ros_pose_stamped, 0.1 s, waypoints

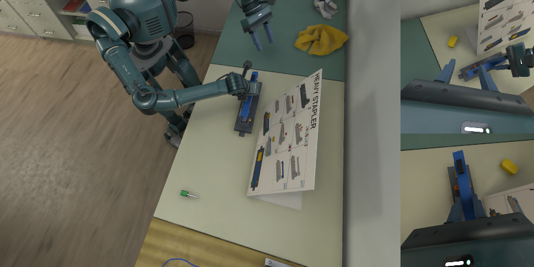R 547 3 99, 1 59 -81, 91 32 24, 24. L 522 136 237, 60 -16 -78, -26 -97 1, 54. Base. Camera 802 -548 851, -36 32 -88, 80 60 -11
right_pose: {position: {x: 0.5465, y: 0.0025, z: 0.0987}, orientation: {x: -0.520, y: -0.796, z: -0.262, w: 0.167}}
right_gripper: {position: 0.0241}
left_pose: {position: {x: 0.5224, y: 0.1364, z: 0.2365}, orientation: {x: 0.937, y: -0.121, z: 0.325, w: 0.046}}
left_gripper: {position: 0.0536}
base: {forward: 0.0000, left: 0.0000, turn_left: 0.000}

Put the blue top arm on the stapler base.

right_pose: {position: {x: 0.5438, y: 0.0018, z: 0.0894}, orientation: {x: -0.516, y: -0.798, z: -0.261, w: 0.168}}
right_gripper: {position: 0.0116}
left_pose: {position: {x: 0.5223, y: 0.1356, z: 0.2362}, orientation: {x: 0.937, y: -0.121, z: 0.325, w: 0.045}}
base: {forward: -0.0001, left: 0.0001, turn_left: 0.000}
